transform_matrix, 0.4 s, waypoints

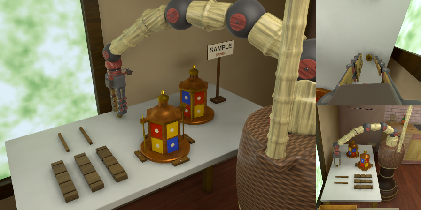R 785 281 826, 0 0 -100, 97 24 0, 41. Base. Camera -402 743 1444, 78 -45 -43, -52 -86 -5
matrix: -0.239 0.971 0.002 0.785 0.971 0.239 -0.003 0.281 -0.003 0.001 -1.000 0.826; gripper: 0.041
base: 0.000 0.000 0.000

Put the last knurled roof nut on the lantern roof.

matrix: -0.239 0.971 0.009 0.786 0.971 0.239 -0.001 0.280 -0.003 0.008 -1.000 0.806; gripper: 0.016
